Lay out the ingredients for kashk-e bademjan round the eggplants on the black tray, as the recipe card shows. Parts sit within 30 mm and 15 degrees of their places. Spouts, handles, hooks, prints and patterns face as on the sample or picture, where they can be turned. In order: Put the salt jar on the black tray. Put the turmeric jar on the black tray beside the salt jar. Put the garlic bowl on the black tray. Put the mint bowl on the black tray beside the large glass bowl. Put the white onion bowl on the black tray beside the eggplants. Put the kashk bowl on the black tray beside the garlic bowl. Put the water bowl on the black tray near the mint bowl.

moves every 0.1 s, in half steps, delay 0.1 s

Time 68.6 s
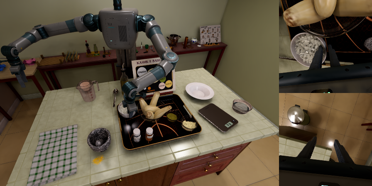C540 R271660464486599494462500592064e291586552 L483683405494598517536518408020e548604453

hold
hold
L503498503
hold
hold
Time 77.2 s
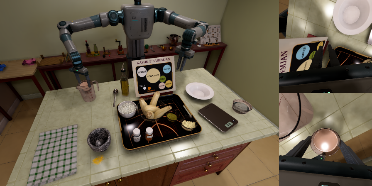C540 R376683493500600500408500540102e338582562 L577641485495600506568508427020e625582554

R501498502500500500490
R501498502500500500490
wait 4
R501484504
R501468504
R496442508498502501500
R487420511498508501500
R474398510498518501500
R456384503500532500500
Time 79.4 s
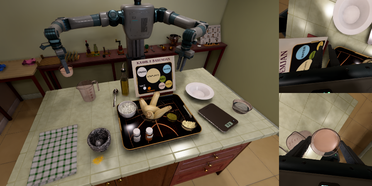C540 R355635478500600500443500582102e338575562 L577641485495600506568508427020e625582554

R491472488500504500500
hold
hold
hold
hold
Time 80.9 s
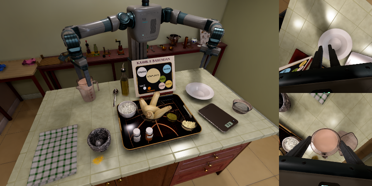C540 R425631423500600500423500563102e387577499 L636641498494600504587508450020e661582578

B545522580
B544521579
B543520576
B541519572
B538517566
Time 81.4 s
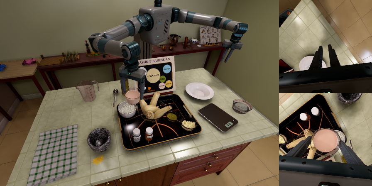C540 R506631395499600500408499539102e447577457 L687641526492600502597508477020e689582611

B533515558
B528512549
B522509539
B516506528
B509504516
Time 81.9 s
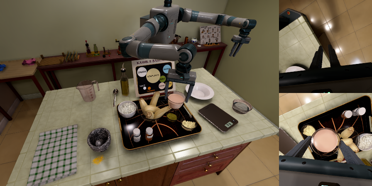C540 R556631390499600500403499523102e488576441 L713641550492600501599508494020e700582633

hold
hold
hold
hold
hold
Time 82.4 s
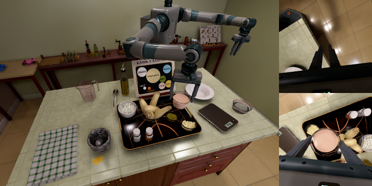C540 R558631390500600500402500522102e490576440 L713640551493600501600507495020e700582634

hold
hold
hold
hold
R497508497
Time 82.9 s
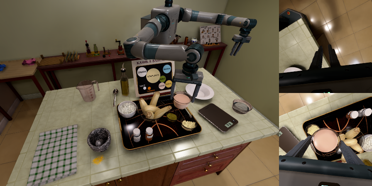C540 R559631390500600500402500522102e490577440 L714641551492600501600508495020e700582634

R500526489500502500500
R502550476500506500500
R500572466500512500500
R494596455498520501500
R488612455498524501500
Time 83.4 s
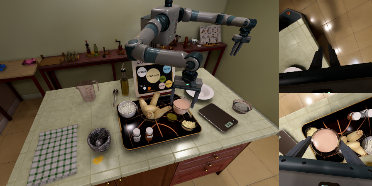C540 R559643384500600501404500527102e493581439 L714641551492600501600508495020e700582634

R483616466497524499500
R480606480497522499500
R481582494
R482556504
R488528507
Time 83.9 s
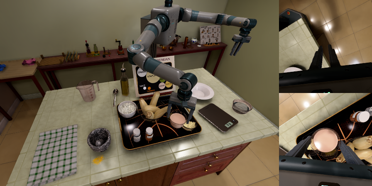C540 R556663379500600500408501539102e494586439 L714641551492600501600508495020e700582634

R492510507
hold
hold
hold
R501508504
R501526504
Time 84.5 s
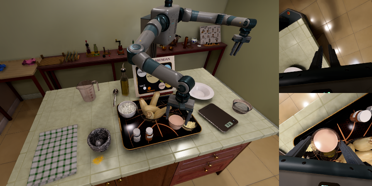C540 R555665379500600499408500540102e494586439 L714641551492600501600508495020e700582634

R502548506501502502500
R501562504
R501564504
R500558504500500500500
R500544504
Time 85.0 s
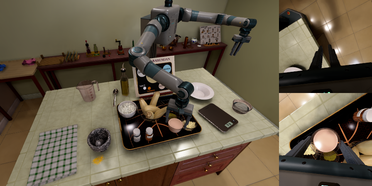C540 R556677380500600500409499540102e497592439 L714641551492600501600508495020e700582634

R497532503500500500511
R500518504
hold
hold
hold
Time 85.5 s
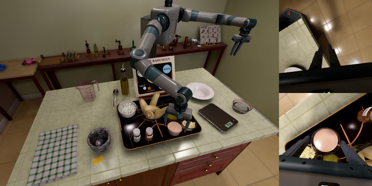C540 R556682380500600500408500540113e498594439 L714641551492600501600508495020e700582634

hold
hold
hold
R497480503
R499462503
R506446504
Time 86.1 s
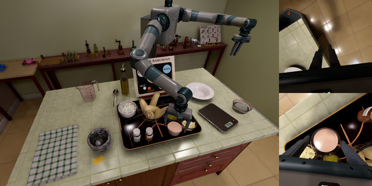C540 R555681380499600500408499540113e497593439 L714641551492600501600508495020e700582634

R519438506
R549442512
R580448515499500498500
R608460522
R627466526499500496500
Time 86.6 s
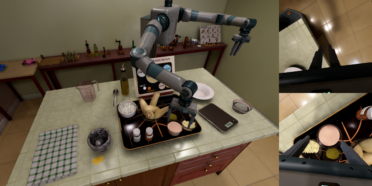C540 R564671381500600500408500540113e502593438 L714641551492600501600508495020e700582634

R636474533497500492500
R638478539495500491500
R635486548495500491500
R633490555495500491460
R629496566496500489460
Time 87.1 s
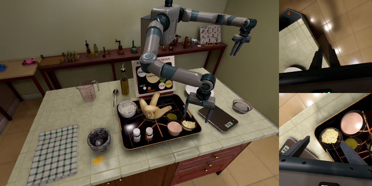C540 R591667388504600498409505540113e517600436 L714641551492600501600508495020e700582634

R627500573496498489460
R623504579496498489460
R621504581496500489460
R621504581496500489488
R623504580497500491500
